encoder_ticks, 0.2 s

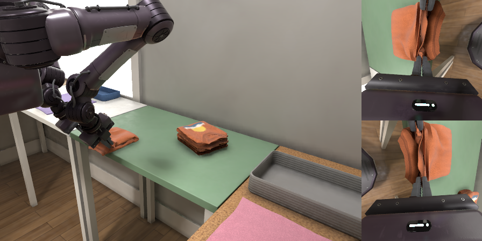R joints 98 9 -136 129 -48 -56 106, 355 -37 37, 56 20 -80, 82 -1 57, 3. L joints 99 25 -144 133 -25 -58 76, 356 83 36, 55 -21 -81, -82 1 -57, 3. Torso joints 735. Base. Camera -151 -777 482, 72 58 -38, 63 -78 2
3167,2145,498,3511,1505,1415,3255,3,3180,2337,407,3566,1769,1386,2907,3,735,0,0,2048

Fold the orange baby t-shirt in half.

3190,2156,483,3496,1561,1442,3204,1,3191,2342,409,3546,1775,1416,2895,2,734,-14,0,2048
